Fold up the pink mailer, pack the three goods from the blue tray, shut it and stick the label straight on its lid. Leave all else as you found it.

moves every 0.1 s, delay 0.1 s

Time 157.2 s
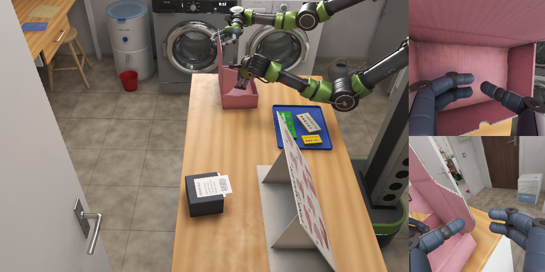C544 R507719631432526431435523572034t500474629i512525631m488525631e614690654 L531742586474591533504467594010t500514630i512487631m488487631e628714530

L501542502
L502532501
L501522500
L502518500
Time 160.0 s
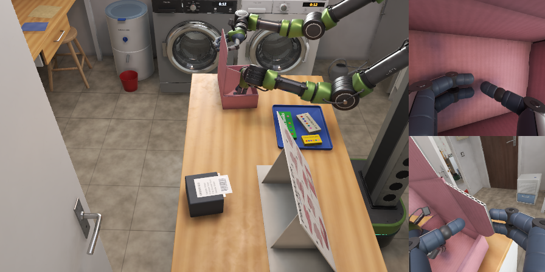C544 R515720621430528435438521576035t500474629i512525631m488527631e628708645 L531753586474592530503470595009t500514630i512487631m488489631e628713531

R525501480500502500500m500496499
R521501474m500495498 Lm500484509
R513501470m500494498 Lm500483509
R505501467m500493498
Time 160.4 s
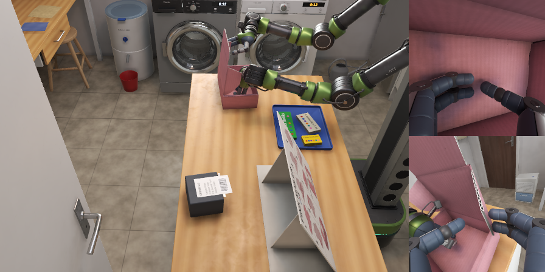C544 R524720614428528437440520577036t500474629i512525631m488528631e637716640 L531753586474592530503470595009t500514630i512487631m488489631e628713531

R496502467
R490503467500500500500
R483503470m500501500 Lm500483509
R478502474i500497500m500502501
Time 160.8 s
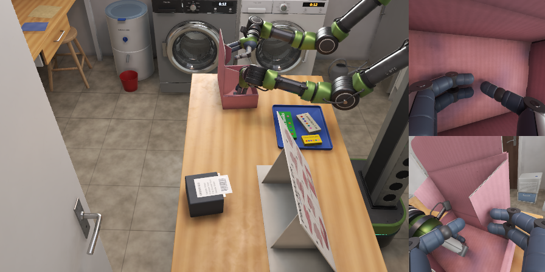C544 R523720603428528437440520577033t500474629i512527631m488522630e636717636 L531753587474592530503470595009t500514630i512487631m488489631e628713531

R474502481i500497500m500503501 Lm500482509
R475502487
R482502492
R492501496
